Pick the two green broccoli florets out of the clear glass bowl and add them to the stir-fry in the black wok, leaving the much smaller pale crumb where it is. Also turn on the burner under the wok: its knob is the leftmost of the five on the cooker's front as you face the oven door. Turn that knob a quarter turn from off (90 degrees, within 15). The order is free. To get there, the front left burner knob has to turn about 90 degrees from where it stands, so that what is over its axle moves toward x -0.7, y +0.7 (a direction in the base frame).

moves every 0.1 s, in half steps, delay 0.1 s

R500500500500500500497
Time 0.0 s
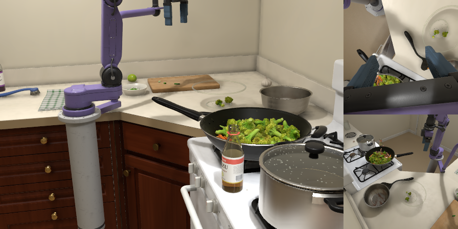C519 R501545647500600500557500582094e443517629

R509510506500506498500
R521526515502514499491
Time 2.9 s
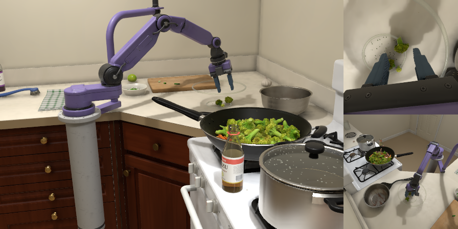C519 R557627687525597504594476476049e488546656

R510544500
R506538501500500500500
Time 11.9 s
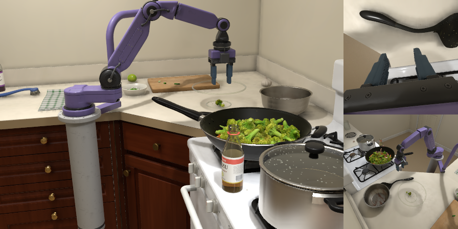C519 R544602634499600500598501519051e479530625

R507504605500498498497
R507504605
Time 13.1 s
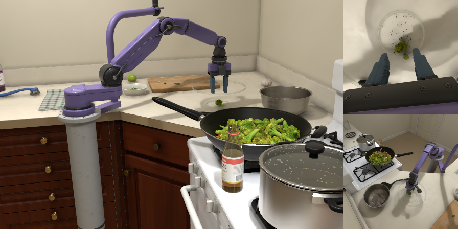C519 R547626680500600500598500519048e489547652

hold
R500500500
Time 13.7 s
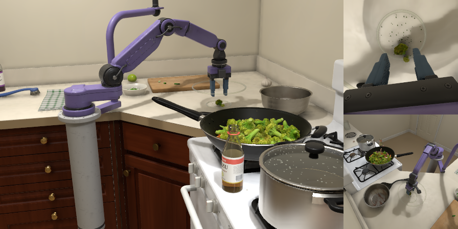C519 R547629680500600500598500521048e490548653

R500518500500484500500
R500524500500480500500
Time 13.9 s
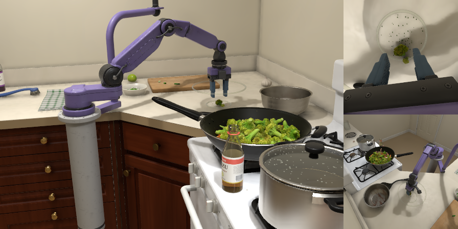C519 R547630680500600500596500527048e491548653

R500528500500484500500
R500530500500490500500
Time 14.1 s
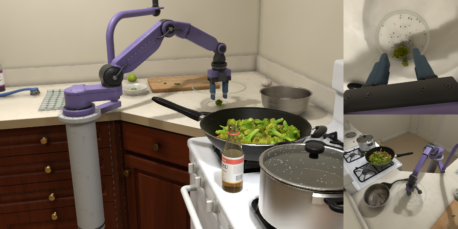C519 R547634680500600500594500533048e491550653

R500530500
R500526500500498500500
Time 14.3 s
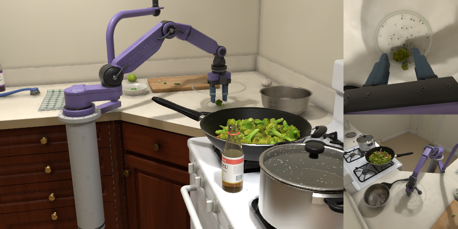C519 R547637680500600500594500535048e492551653

R500516500
hold
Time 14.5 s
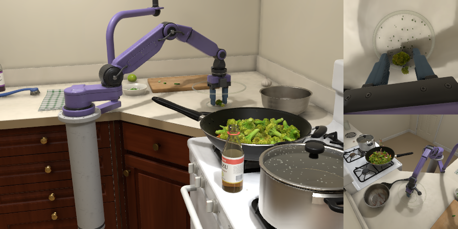C519 R547639680500600500593500536048e493552654

hold
R500498500500500500497
hold
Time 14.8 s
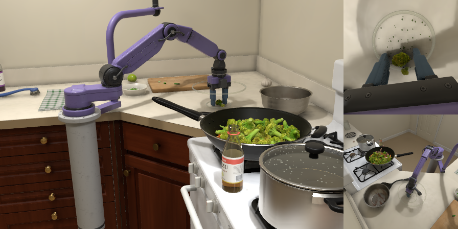C519 R547639680500600500593500536048e493552654

hold
R500500500500500500497
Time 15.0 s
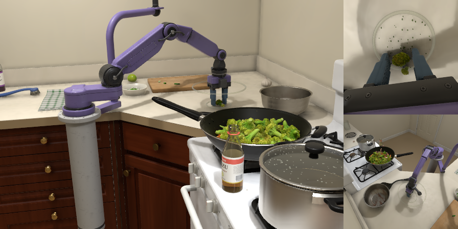C519 R547639680500600500593500536045e493552654

hold
R500500500500500500497
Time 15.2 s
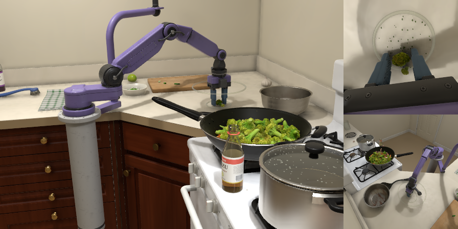C519 R547639680500600500593500536042e493552654

hold
R500500500500500500497
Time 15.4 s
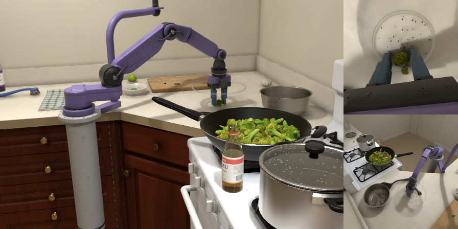C519 R547639680500600500593500536039e493552654

hold
R500500500500500500497
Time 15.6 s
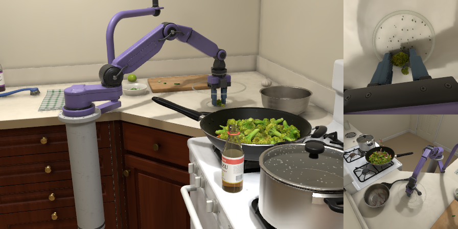C519 R547639680500600500593500536035e493552654

hold
hold
R500500500500500500497
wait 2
R500476500
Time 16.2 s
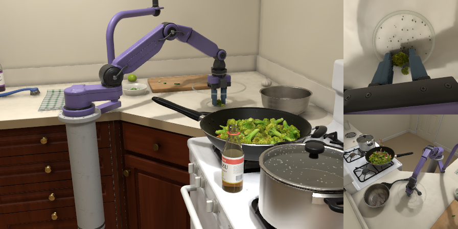C519 R547639680500600500593500536033e493552654

R500450500
R500424500
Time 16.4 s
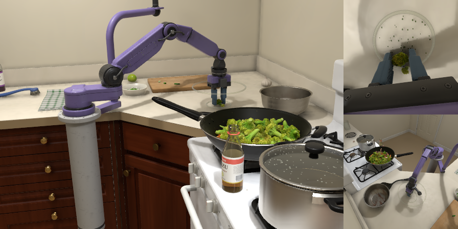C519 R547635680500600500593500536033e491550653

R500406498
R502396492
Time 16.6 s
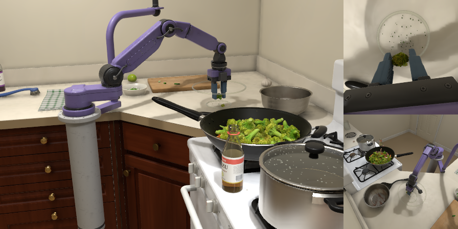C519 R547626680500600500593500536033e489546652

R500398484500502500500
R500410459
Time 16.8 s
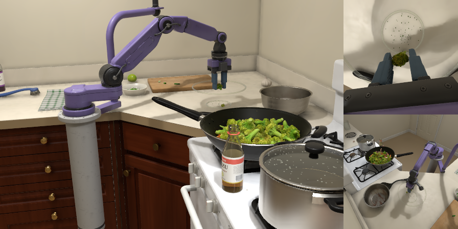C519 R547614679500600500593500536033e487543650

R502426435500502500500
R503452412500504500500
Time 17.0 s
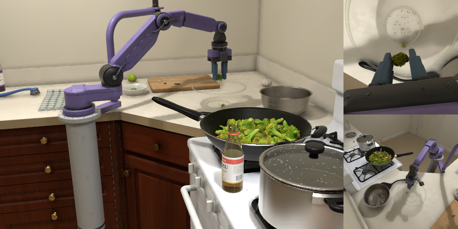C519 R547605673501600500594499535033e485539645

R502478400498504500500
R504494394499504498500
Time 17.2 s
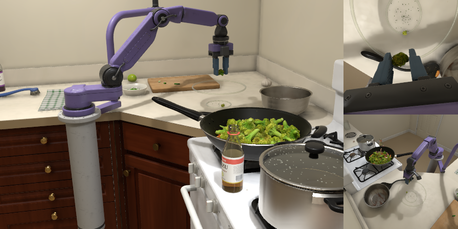C519 R548600663501600500594499533033e484536639

R504500394500504498500
R504502392500504500500
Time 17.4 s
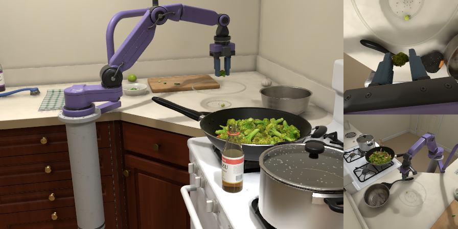C519 R548600652502600500595498532033e482533633

R504502392498504500500
R504502394499504498500
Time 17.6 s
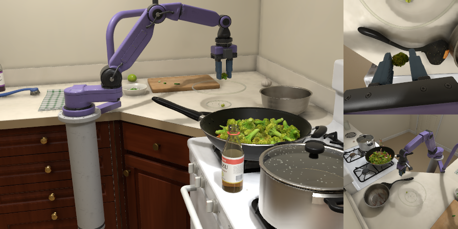C519 R548600642502600500595498531033e482533629

R502502393499504498500
R502502393498504500500
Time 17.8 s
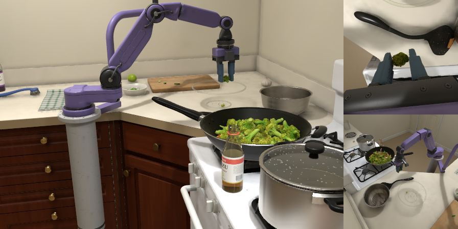C519 R549600631503600499596498530033e481532623

R504502394498504500500
R504502392499504498500
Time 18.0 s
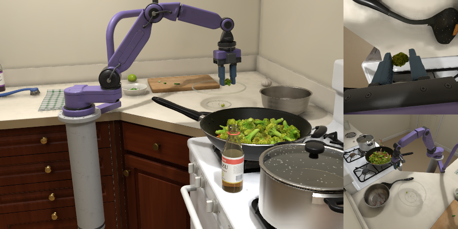C519 R549601619503600499596497528033e481531618

R504502394499504498500
R504502394500506500500
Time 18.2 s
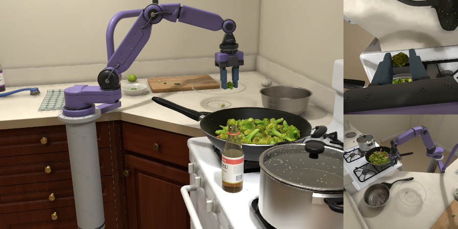C519 R550601604504600498596496526033e481532609

R504500394500506500500
R502502391499504498500
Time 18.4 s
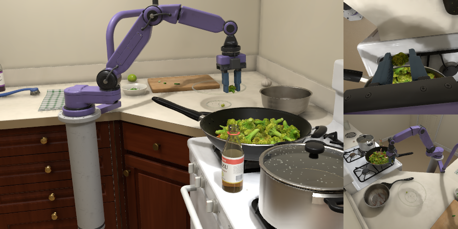C519 R550601592504600499597497524033e482534603

R504502394499504498500
R504502394
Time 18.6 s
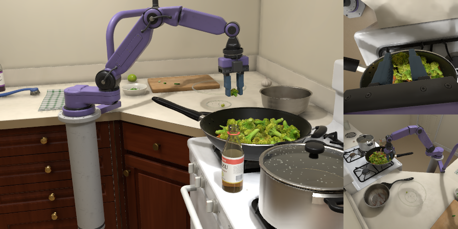C519 R550601580505600498597496523033e483536596

R503502396499504498500
R503502398499504498500
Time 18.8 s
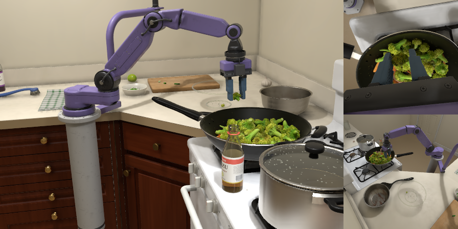C519 R551601568505600498598495522033e484539590

R503502404498504500500
R502502426
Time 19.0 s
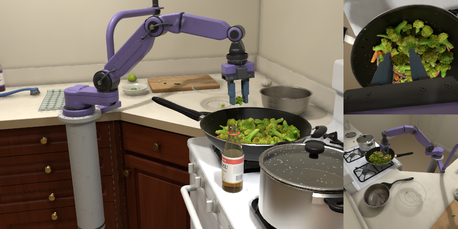C519 R551602557506600497598495520033e486543584

R502500451500502498500
R500500475
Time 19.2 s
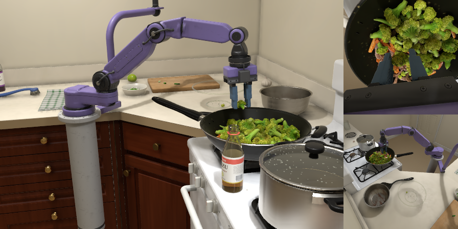C519 R551602551506600497598495519033e487545582

hold
hold
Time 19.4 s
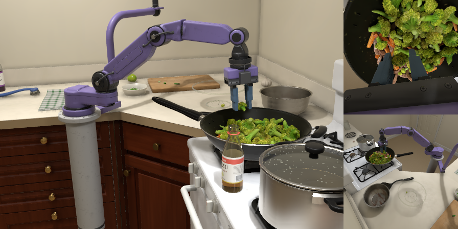C519 R551602548506600498598494519033e487546579

hold
hold
R502500500
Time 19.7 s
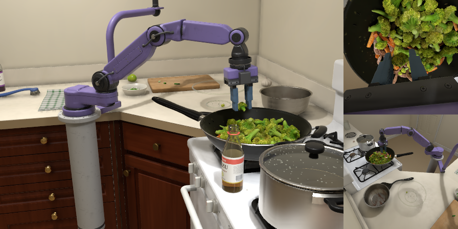C519 R551602548507600497598494519033e487546579

hold
hold
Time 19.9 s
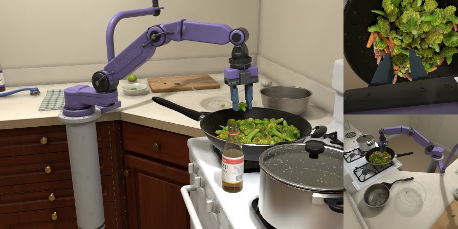C519 R551602548507600497598494519033e487547579

hold
R500524500
R500548500
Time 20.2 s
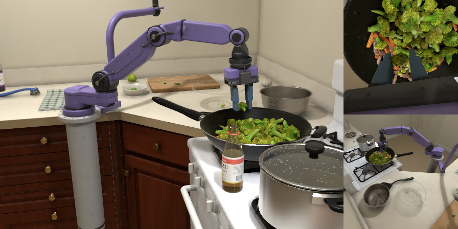C519 R551602548507600497598494519033e487547579

R500562500
R502566500
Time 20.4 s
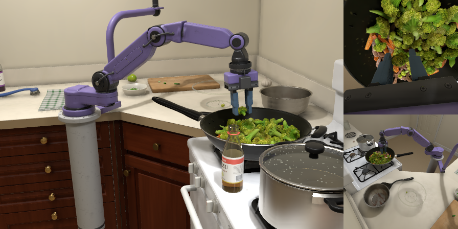C519 R551609548507600497598494519033e488547579

R501560502
R500546500500500500514
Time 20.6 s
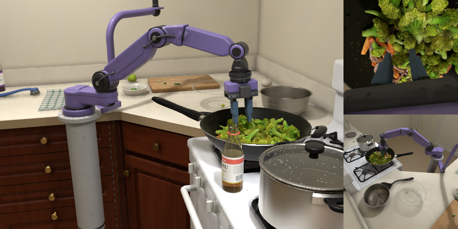C519 R552616548506600497598494519033e488548579

R500526500
hold
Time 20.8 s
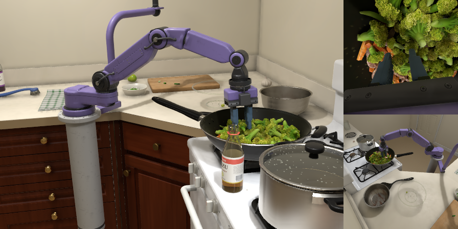C519 R552620548506600497598494519033e489549579

hold
hold
